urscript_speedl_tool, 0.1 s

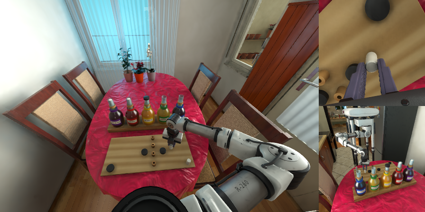R 78 634 368, 1 100 1, 94 -1 -35, 21. Base. Head -11 40. Camera 1466, 0 64 77, 100 0 0

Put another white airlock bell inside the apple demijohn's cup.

speedl(in_tool([0.086, -0.049, -0.205, 0.00, 0.00, 0.00]), a=5)
rq_move(216)
set_base([0.000, 0.000, 0.00])
set_head([0.00, 0.00])
